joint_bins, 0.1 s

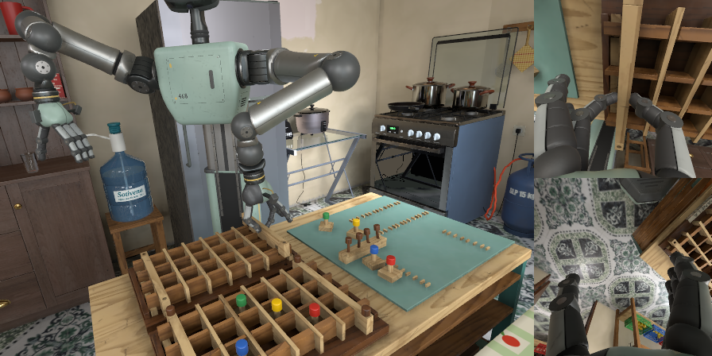R joints 133 45 -128 115 -73 24 63, 484 -269 349, 0 0 -100, 0 100 0, 126, tips 0 -75 145, 23 74 147, 0 74 147, -23 74 147. L joints 88 51 -117 122 -71 -14 -67, 366 268 98, -7 8 -99, 69 -72 -10, 12, tips 0 17 144, 23 -81 144, 0 -13 146, -23 -84 143. Torso joints 834. Base. Camera 1210 512 542, -92 -24 -32, -23 97 -6

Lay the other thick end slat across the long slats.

128 128 128 128 128 128 128 255 128 128 128 128 128 128 128 128 128 128 128 128 127 128 128 127 129 127 127 0 128 128 128 128 128 128 128 128 128 128 128 128 128 128 128 128
